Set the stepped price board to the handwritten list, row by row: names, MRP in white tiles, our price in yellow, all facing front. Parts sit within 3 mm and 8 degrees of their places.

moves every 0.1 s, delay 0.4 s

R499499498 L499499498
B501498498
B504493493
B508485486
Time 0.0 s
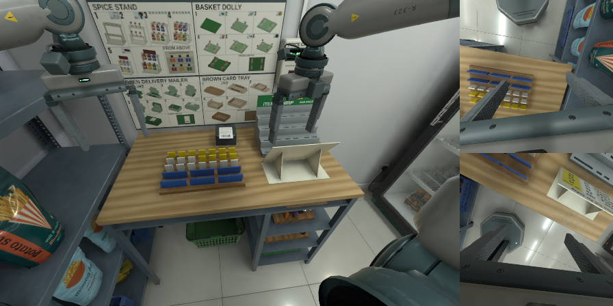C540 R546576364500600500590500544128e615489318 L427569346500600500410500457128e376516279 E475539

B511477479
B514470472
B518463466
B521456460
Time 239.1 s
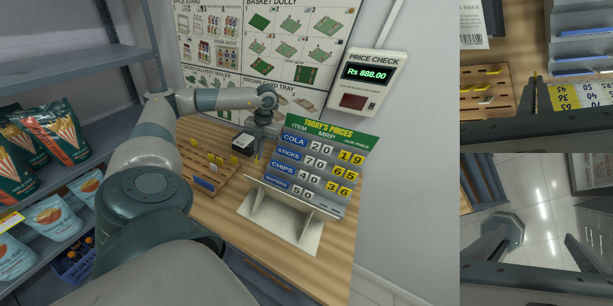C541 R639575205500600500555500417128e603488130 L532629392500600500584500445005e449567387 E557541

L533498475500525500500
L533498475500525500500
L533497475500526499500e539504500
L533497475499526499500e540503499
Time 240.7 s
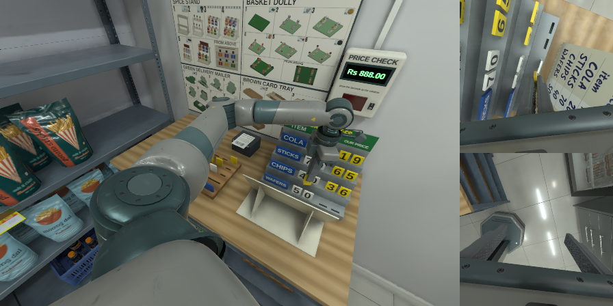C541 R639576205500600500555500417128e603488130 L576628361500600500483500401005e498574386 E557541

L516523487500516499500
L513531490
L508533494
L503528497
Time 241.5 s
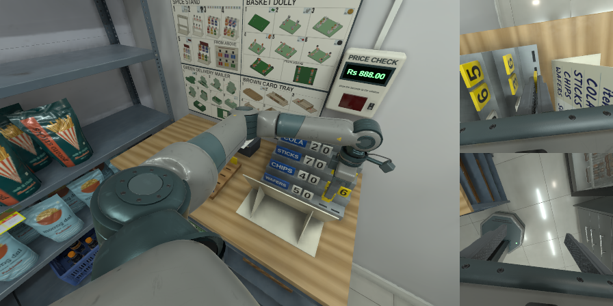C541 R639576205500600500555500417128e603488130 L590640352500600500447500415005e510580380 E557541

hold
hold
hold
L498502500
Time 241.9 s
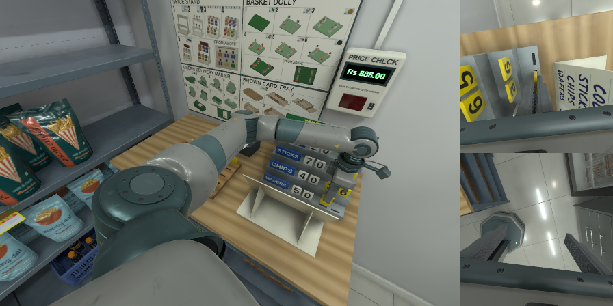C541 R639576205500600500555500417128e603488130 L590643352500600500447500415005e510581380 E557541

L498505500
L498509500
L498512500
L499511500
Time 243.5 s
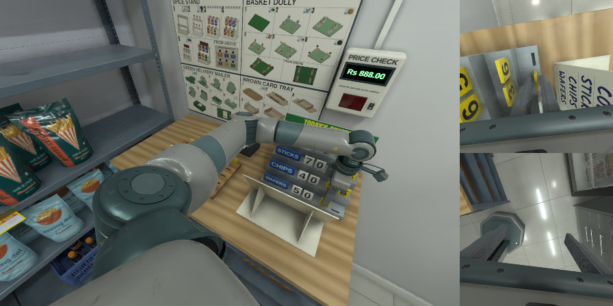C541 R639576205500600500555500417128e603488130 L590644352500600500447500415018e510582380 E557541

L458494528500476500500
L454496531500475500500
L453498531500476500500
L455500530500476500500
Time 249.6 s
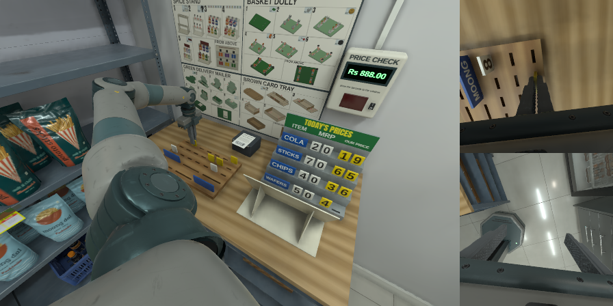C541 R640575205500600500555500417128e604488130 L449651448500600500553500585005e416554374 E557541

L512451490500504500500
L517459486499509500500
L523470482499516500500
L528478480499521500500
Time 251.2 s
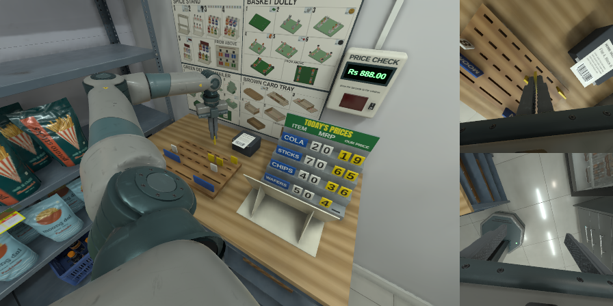C541 R640575205500600500555500417128e603488130 L483627425500600500595500530005e415552374 E557541

L541498470500525499500
L541498470500525500500e526514513
L542497470500525500500e528513513
L541497470500525500500
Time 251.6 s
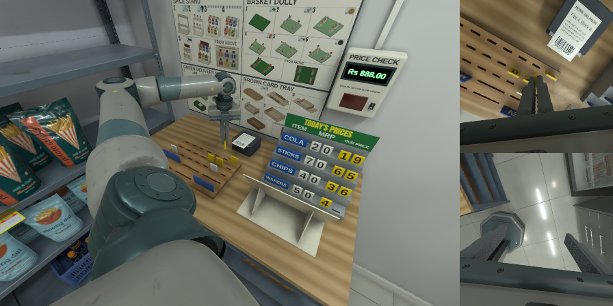C541 R640575205500600500555500417128e603488130 L497626416500600500600500502005e421556377 E557541

L541497471499525500500
L541498470499525500500
L541498470499525500500
L541498470500525499500
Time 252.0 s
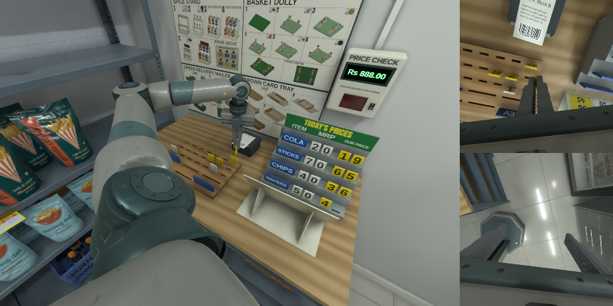C541 R640575205500600500555500417128e603488130 L510626406500600501597500474005e429560381 E557541

L542497470500525499500
L541497470500525500500
L542497470500525500500e544512508
L541498470500525500500e545509507
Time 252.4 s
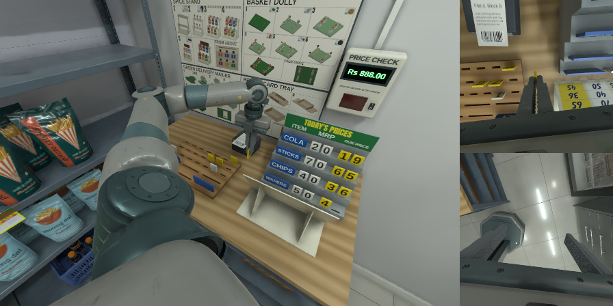C541 R639575205500600500555500417128e603488130 L524626397500600500585500448005e440565385 E557541

L541498470500525500500
L541498470500525500500
L541497471500525499500
L541497471500525499500
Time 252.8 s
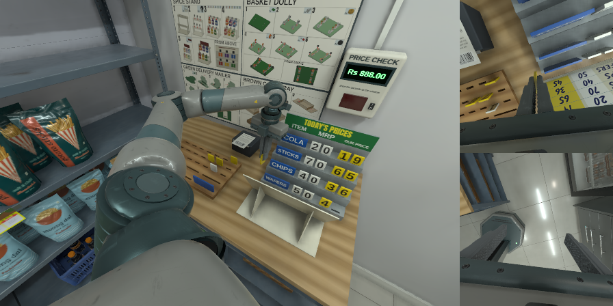C541 R639575205500600500555500417128e603488130 L538625388500600500567500426005e454569388 E557541

L540497471500525499500
L540498471500525500500
L541498470500525500500
L541498470500525500500
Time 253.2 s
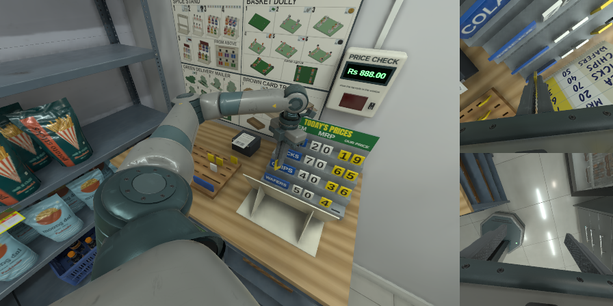C541 R639575205500600500555500417128e603488130 L551625379500600500544500410005e468572389 E557541

L541498470500524499500e547494494
L541497471500525499500e547489493
L540497471500525499500e547490491
L541498470500525500500
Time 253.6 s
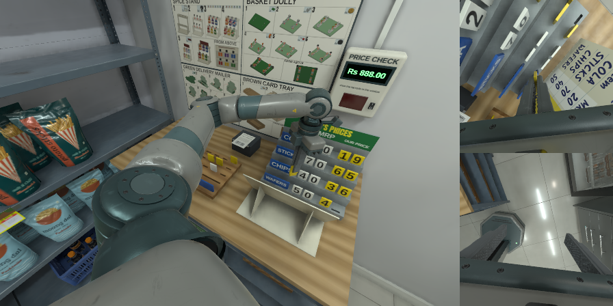C541 R639575205500600500555500417128e603488130 L565624370500600500517500401005e484574388 E557541

L541499470500524500500
L541502470500524499500
L538505473500525499500
L534509475500524499500
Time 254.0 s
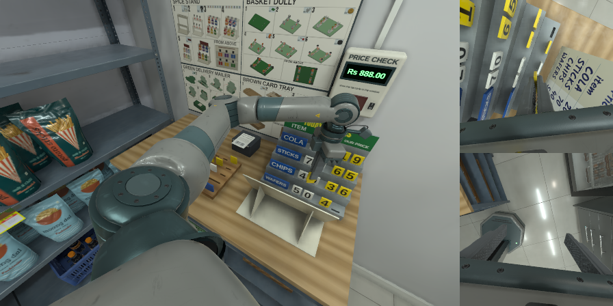C541 R639575205500600500555500417128e603488130 L579624361500600500489500401005e499571386 E557541

L529515479500522499500
L524521482500518499500
L518533486500512499500
L513541490
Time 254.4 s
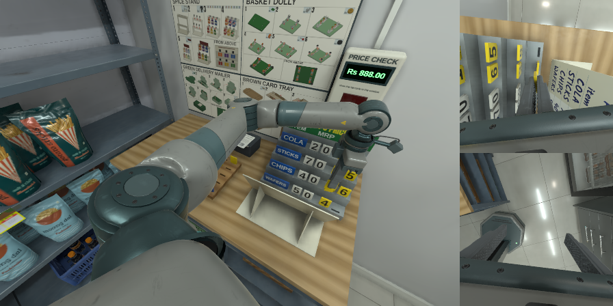C541 R639575205500600500555500417128e602488130 L591626352500600500462500408005e513572381 E557541

L507539495
L503531498
L500518499
hold
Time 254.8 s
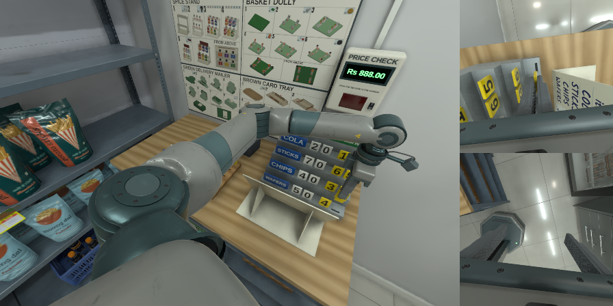C541 R639575205500600500555500417128e602488130 L599635347500600500447500415005e520576377 E557541

hold
hold
hold
hold
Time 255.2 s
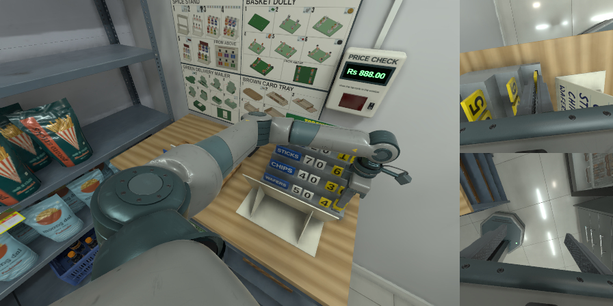C541 R639575205500600500555500417128e602488130 L600643346500600500447500415005e520581376 E557541

L499499501500500501500
L498499501
L498499501
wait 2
L498500500
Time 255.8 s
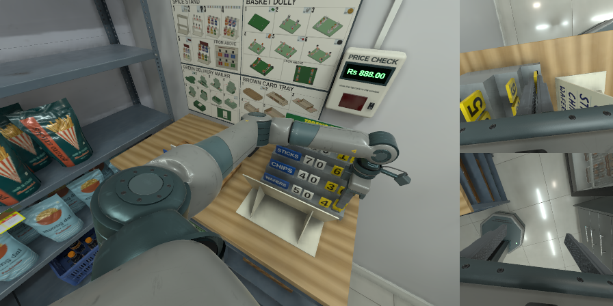C541 R639575205500600500555500417128e602488130 L600643346500600500447500415005e520581376 E557541

L498501500
L498503499
L498504499
L499507500
L499510500
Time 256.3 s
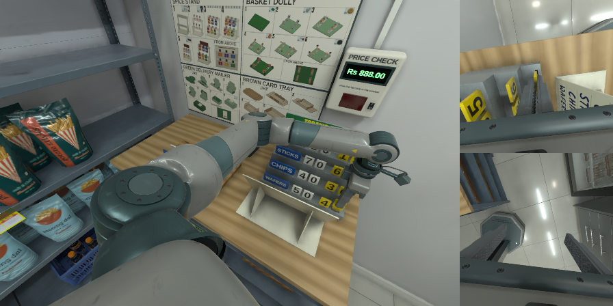C541 R639575205500600500555500417128e602488130 L599644346500600500447500415005e520581376 E557541

L499511500
L499510500500500499513
hold
hold
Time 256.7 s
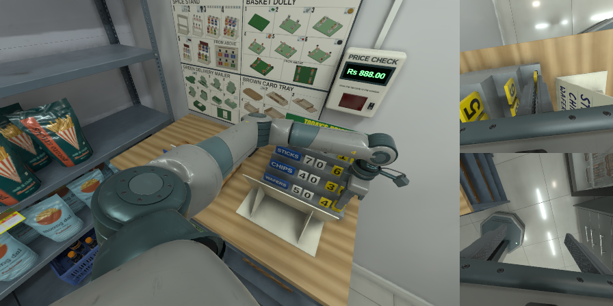C541 R639575205500600500555500417128e602488130 L599646346499600500447499415005e520582376 E557541

hold
L498498500
L499492500
L499482500
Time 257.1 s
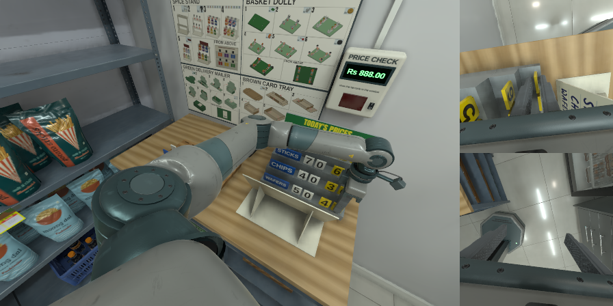C541 R639575205500600500555500417128e602488130 L599648346500600500447500415018e519583375 E557541

L499465500
L498450499500500500518
L496438496
L494433493500500500532
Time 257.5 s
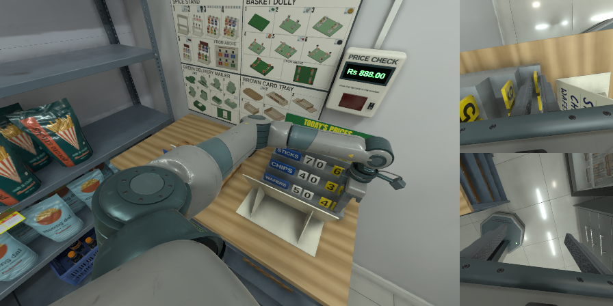C541 R639575205500600500555500417128e602488130 L599646346500600500447500415018e519582376 E557541

L493435491e506457504
L492442490500500501506e506455503
L493455492e504461502
L494469494e502472501
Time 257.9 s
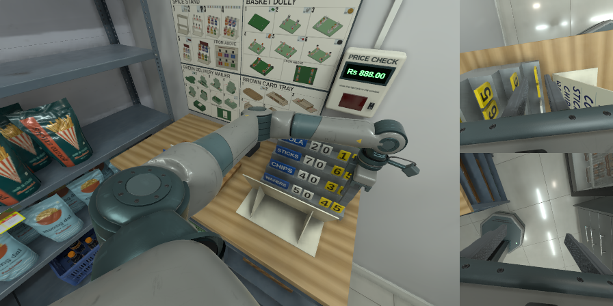C541 R639575205500600500555500417128e602488130 L599629345501600500447500415054e520574377 E557541

L496482497e502482500
Le501491500
hold
hold
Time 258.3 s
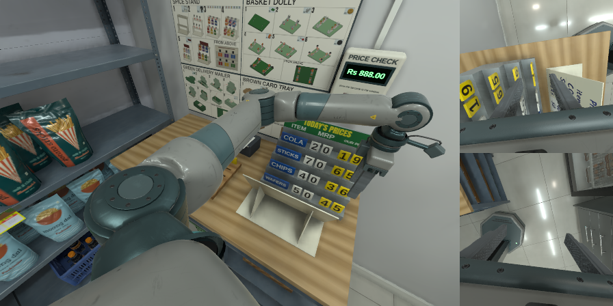C541 R639576205500600500555500417128e603488130 L597613343500600500447500415060e521561378 E557541

hold
hold
hold
hold
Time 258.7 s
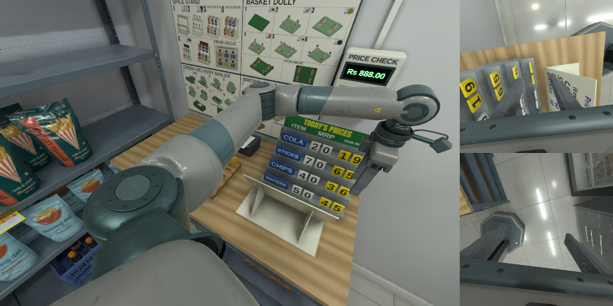C541 R639575205500600500555500417128e602488130 L597611342500600500447500415060e521558378 E557541

hold
hold
hold
hold
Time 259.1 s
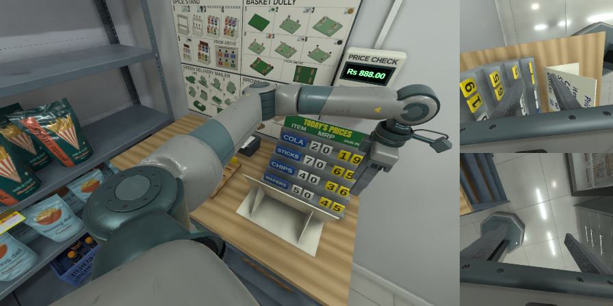C541 R639575205500600500555500417128e602488130 L597611342500600500447500415060e521558378 E557541

hold
hold
hold
hold
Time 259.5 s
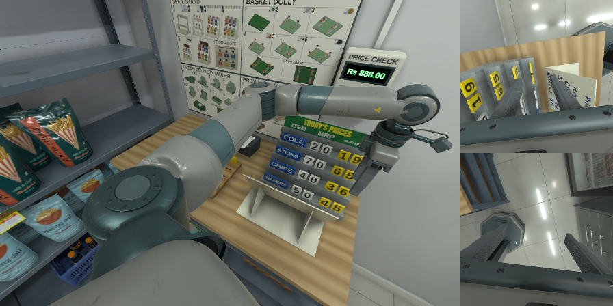C541 R639575205500600500555500417128e602488130 L597611342500600500447500415060e521558378 E557541

done
